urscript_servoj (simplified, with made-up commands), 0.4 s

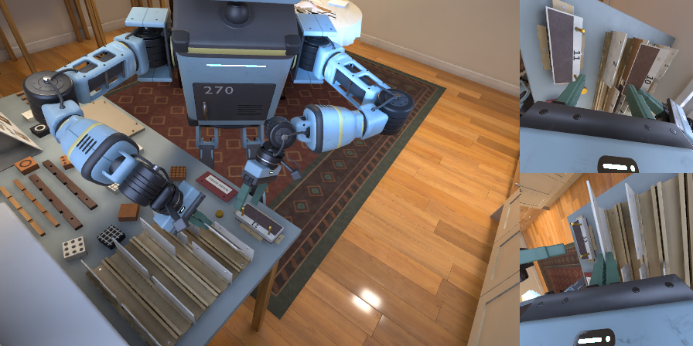R joints 116 37 -102 87 -59 58 0, 542 -99 120, -8 56 -83, 61 -63 -48, 2. L joints 111 31 -95 117 61 -62 -43, 484 13 124, 37 -38 -85, 59 -61 53, 73. Torso joints 423. Base. Camera 993 -70 767, -69 14 -71, 12 99 8
right: servoj([2.0285, 0.6418, -1.7826, 1.5245, -1.0262, 1.0073, -0.0031])
right: rq_move(250)
left: servoj([1.9324, 0.5350, -1.6502, 2.0405, 1.0627, -1.0880, -0.7502])
left: rq_move(86)
set_torso([0.423])
set_base([0.000, 0.000, 0.0000])

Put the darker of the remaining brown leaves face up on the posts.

right: servoj([1.8666, 0.6673, -1.6791, 1.5790, -0.7965, 0.9822, -0.0438])
right: rq_move(254)
left: servoj([1.8954, 0.5625, -1.6295, 2.0927, 0.9052, -1.0233, -0.6776])
set_base([0.000, 0.000, 0.0001])
